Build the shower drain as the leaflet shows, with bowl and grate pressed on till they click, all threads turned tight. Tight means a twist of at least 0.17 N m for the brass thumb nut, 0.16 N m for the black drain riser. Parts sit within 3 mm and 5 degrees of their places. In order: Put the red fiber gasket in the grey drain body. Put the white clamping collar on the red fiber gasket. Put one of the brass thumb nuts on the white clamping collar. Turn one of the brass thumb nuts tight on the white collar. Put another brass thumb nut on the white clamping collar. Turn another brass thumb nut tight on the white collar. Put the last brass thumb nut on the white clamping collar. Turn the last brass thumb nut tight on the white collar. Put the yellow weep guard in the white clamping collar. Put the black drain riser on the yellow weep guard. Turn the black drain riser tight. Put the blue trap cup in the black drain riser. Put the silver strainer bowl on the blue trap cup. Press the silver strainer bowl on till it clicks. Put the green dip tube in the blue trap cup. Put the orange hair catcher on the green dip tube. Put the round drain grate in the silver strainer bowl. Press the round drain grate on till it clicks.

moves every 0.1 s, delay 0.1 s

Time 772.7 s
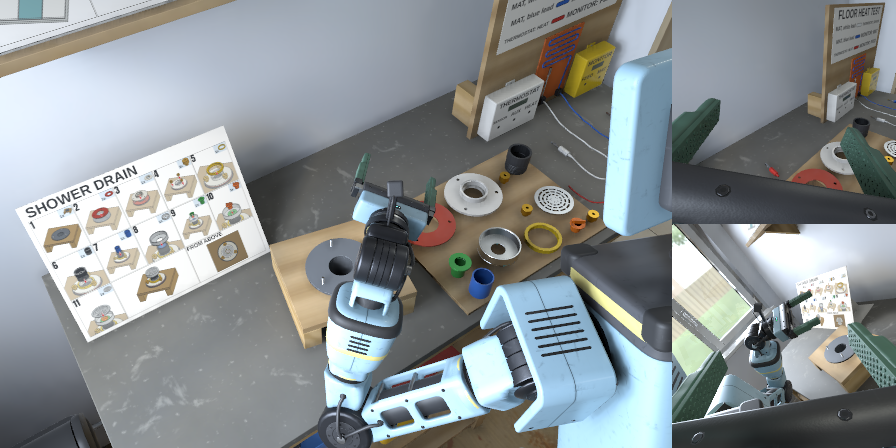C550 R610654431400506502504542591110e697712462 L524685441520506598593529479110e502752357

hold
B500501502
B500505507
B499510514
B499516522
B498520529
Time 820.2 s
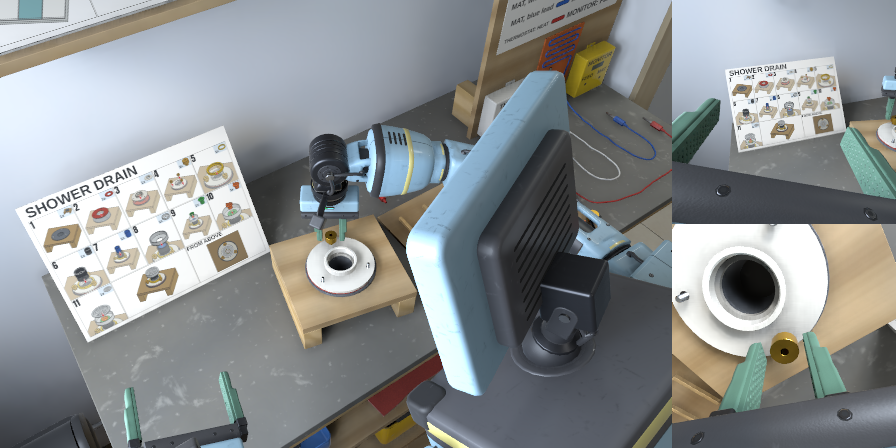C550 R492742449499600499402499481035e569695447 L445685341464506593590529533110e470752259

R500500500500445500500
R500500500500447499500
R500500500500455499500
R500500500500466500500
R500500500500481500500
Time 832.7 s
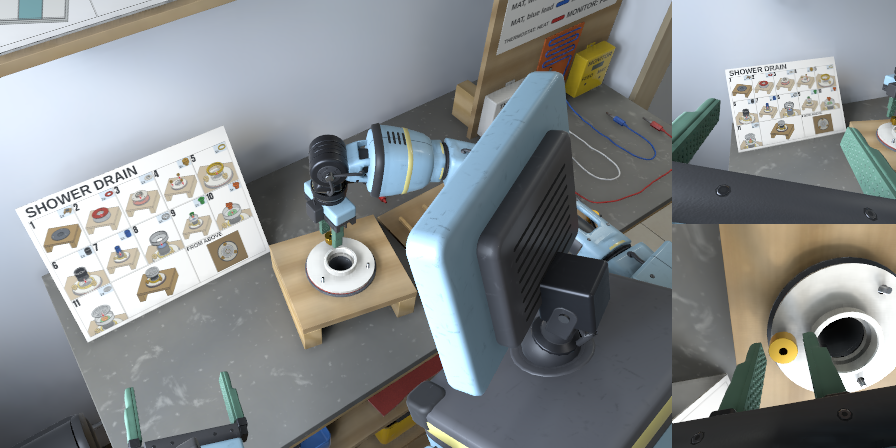C550 R492742449500600499569500427035e569694446 L445685341464506593590529533110e470752259

R500500500499446500500
R500500500500445500500
R500500500500445500500
R500500500500445500500
R500500500500445500500
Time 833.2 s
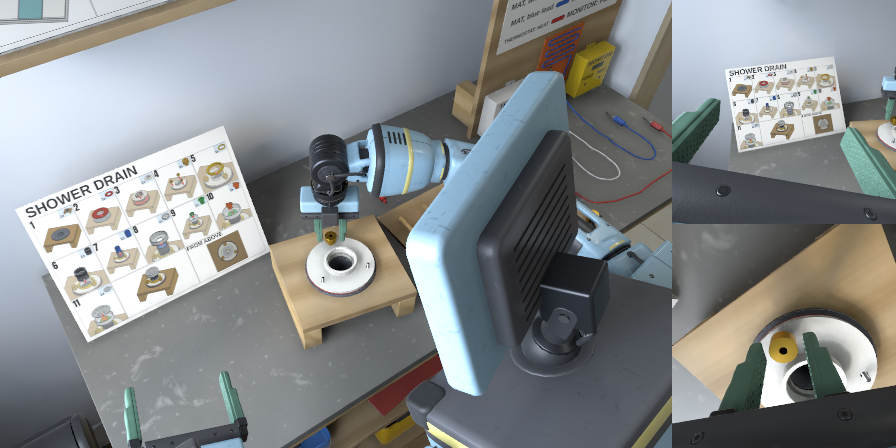C550 R492742449499600498598501521035e569695447 L445685341464506593590529533110e470752259

R500500500500445500500
R500500500500445499500
R500500500500445499500
R499500500500445500500
R500500500500446500500
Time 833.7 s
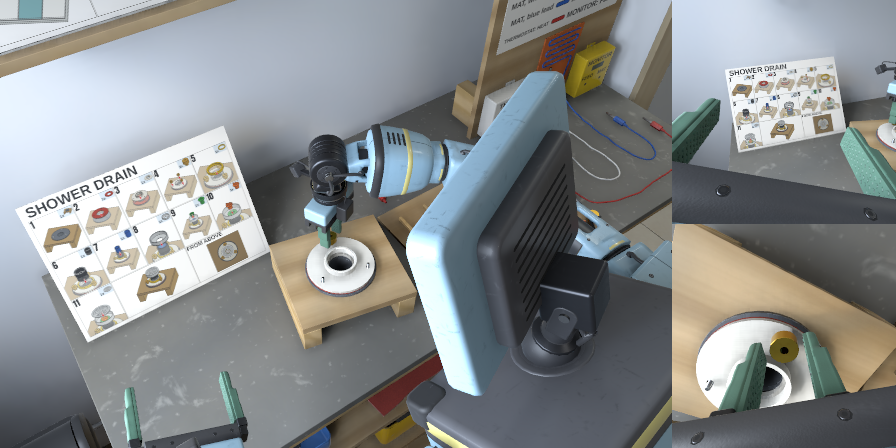C550 R492742449500600499541501591035e569695446 L445685341464506593590529533110e470752259

R500500500500446500500
R500500500499445500500
R500500500499445500500
R500500501500445500500
R500500500500445500500
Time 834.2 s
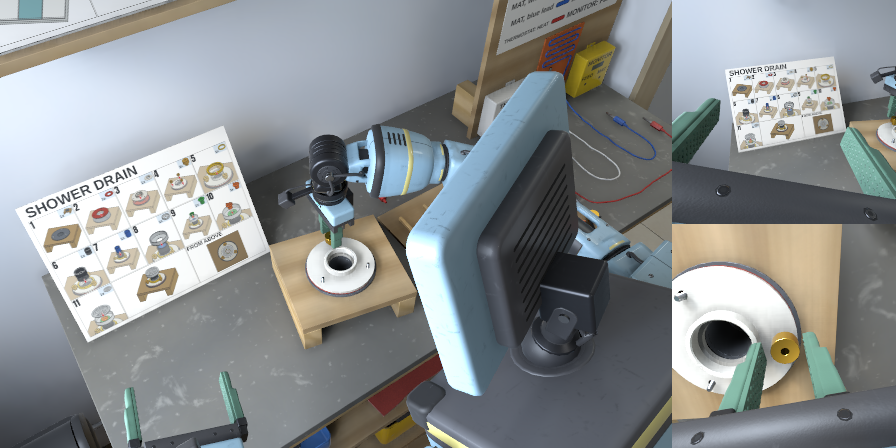C550 R492742449500600499434501575035e569696447 L445685341464506593590529533110e470752259

R500500500500445500500
R500500500500445500500
R500500500500446499500
R500500500500446499500
R499500500499445500500
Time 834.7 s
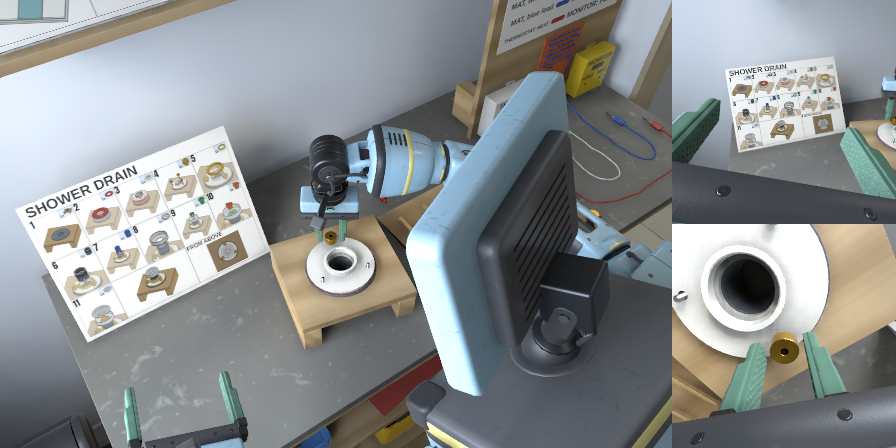C550 R492742449500600499402499481035e569696447 L445685341464506593590529533110e470752259

R500500500499445500500
R500500500500447500500
R500500500500455500500
R500500500500466500500
R500500500500481499500
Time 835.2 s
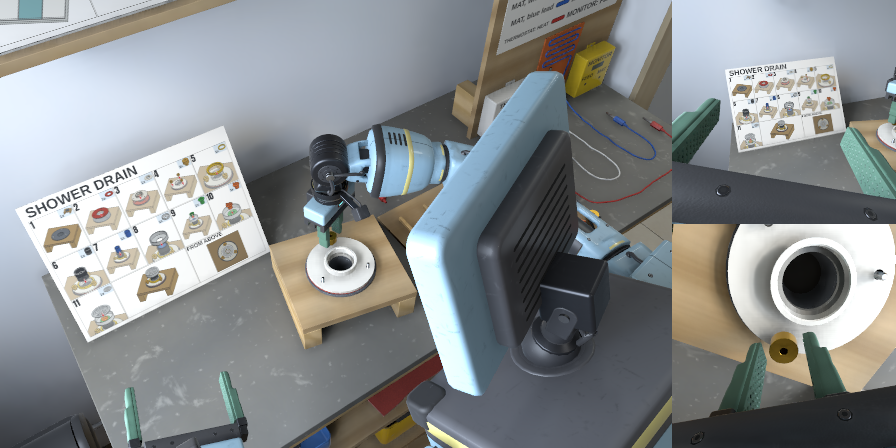C550 R492742449499600498457498410035e569696447 L445685341464506593590529533110e470752259

hold
hold
hold
R500500499
R500500499500500501465
hold
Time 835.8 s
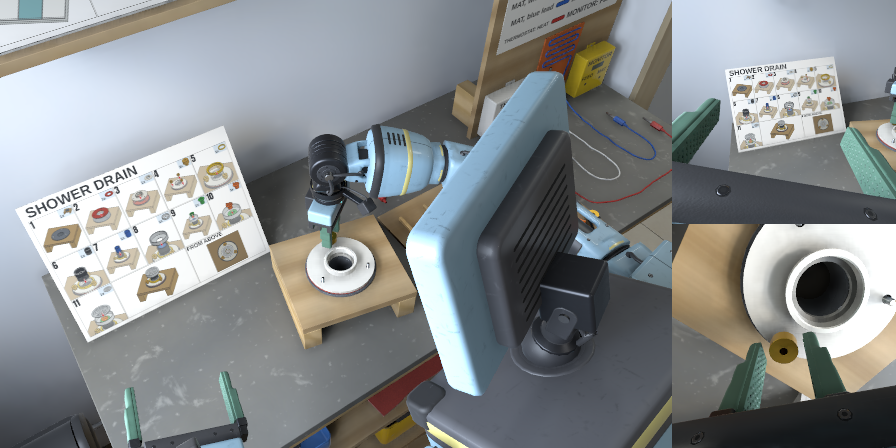C550 R492742449500600499467499406035e569696446 L445685341464506593590529533110e470752259

hold
hold
R500500500500502500500
R500500500500514500500
R500500500500528500500
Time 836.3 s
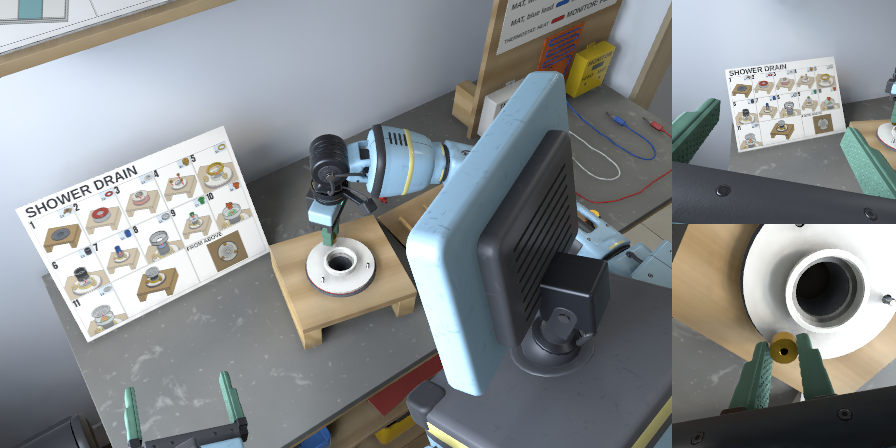C550 R492742449499600499466498406024e569696447 L445685341464506593590529533110e470752259

R500500500500540500500
R500500500500548500500
R500500500500552500500
R500500500500553500500
R500500500500553500500e501496500
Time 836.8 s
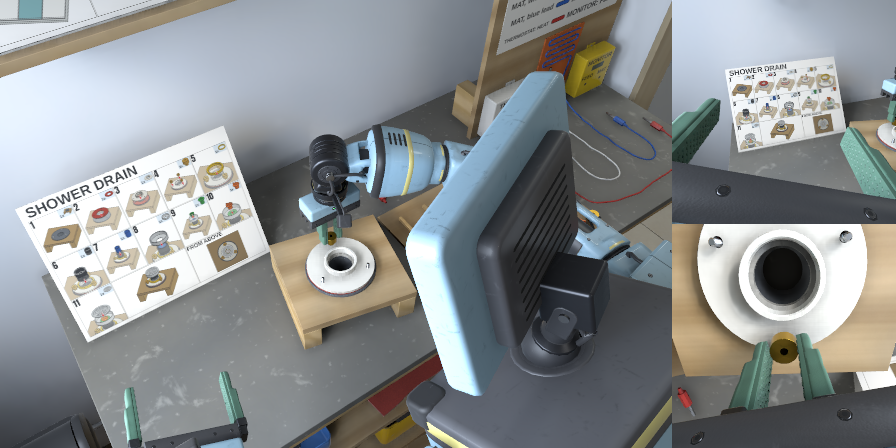C550 R492742449499600499406499465024e569696447 L445685341464506593590529533110e470752259

R500500500501553500500
R500500500501552500500
R500500500500552500500
R500500500500553500500
R500500500500553500500
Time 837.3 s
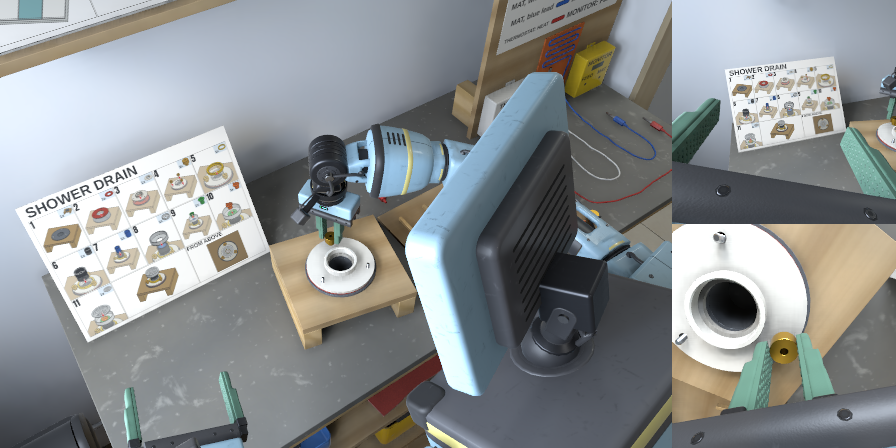C550 R492742449500600499420501560024e569695446 L445685341464506593590529533110e470752259

R500500500500552500500
R500500500501552500500
R500500500501553500500
R501500500501553501500
R501500500501552501500
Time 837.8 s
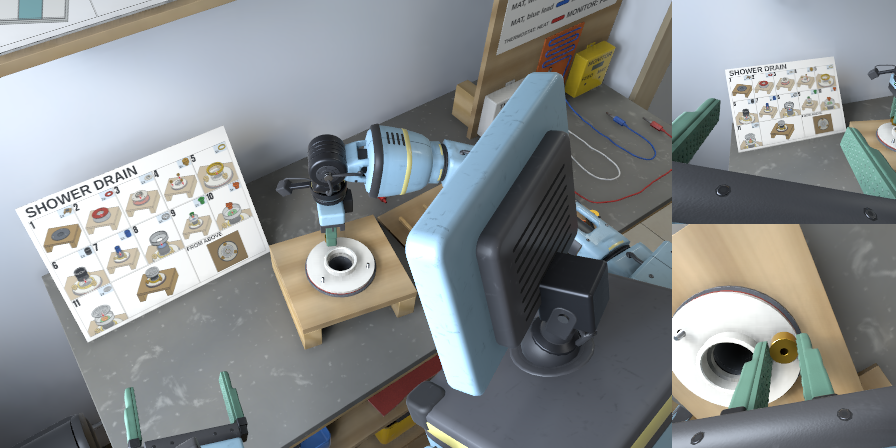C550 R492742449500600498507502600024e569695446 L445685341464506593590529533110e470752259

R500500499500552500500
R500500499500553500500
R500500499500553500500
R500500499500552500500
R500500499500551500500
